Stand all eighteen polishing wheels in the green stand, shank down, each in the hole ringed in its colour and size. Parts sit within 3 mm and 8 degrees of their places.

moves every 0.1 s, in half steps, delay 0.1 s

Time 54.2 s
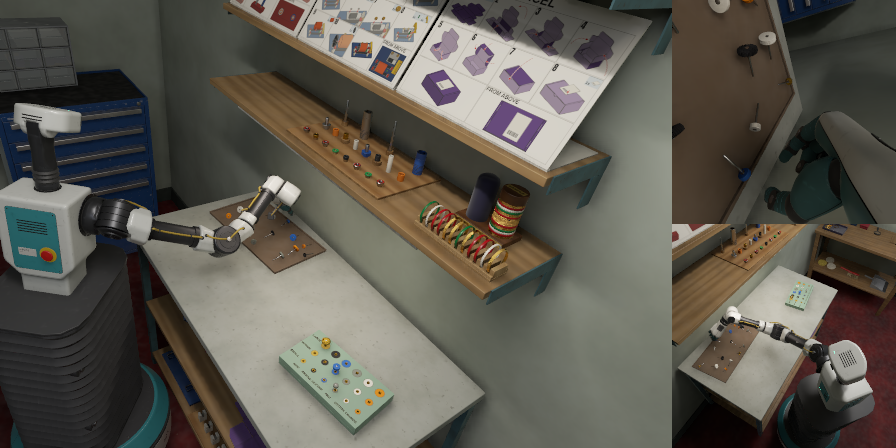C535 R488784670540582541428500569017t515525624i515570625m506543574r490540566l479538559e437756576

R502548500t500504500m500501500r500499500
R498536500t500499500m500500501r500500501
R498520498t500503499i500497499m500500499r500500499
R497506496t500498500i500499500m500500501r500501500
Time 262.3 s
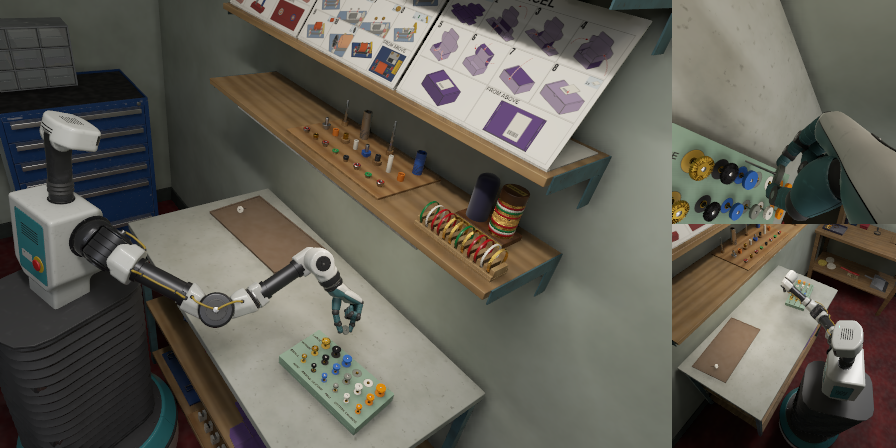C535 R544769495508576436592519534010t515528625i516562626m507544568r490541560l478540554e447753492

R542538385484532460500t501505499i500496499r500501500
R530548416488522470500
R515548452492512481500
R502532481
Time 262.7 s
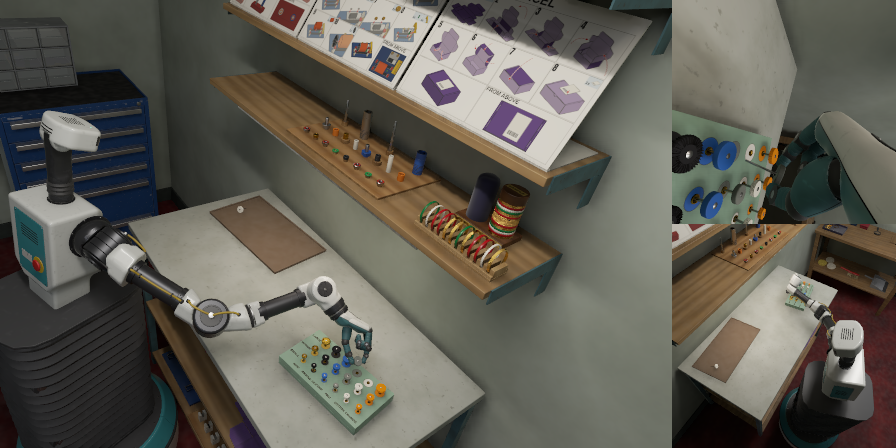C535 R551776478512569429598502518010t515528624i515562626m507544568r490541560l479540554e446754488

R497512495497502496500
hold
hold
hold
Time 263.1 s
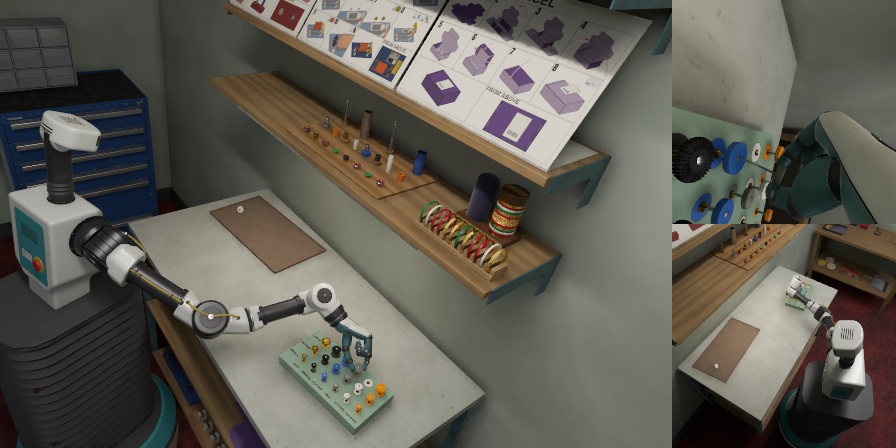C535 R552779477512568428599500517010t515528624i515562626m507544568r490542560l479540554e445756489

hold
hold
R494496499
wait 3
R498496498
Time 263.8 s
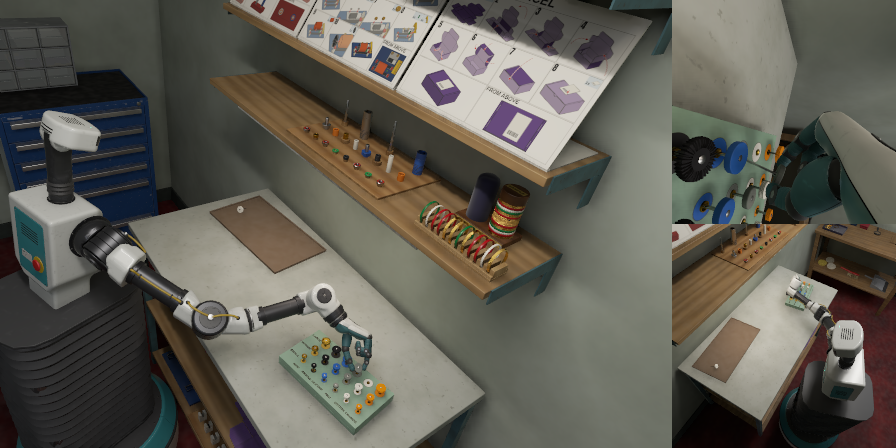C535 R552779477512568428599500517010t515528624i515562626m507544568r490542560l479540554e445756488

R502498500
R506500501
R505502503
R499504504
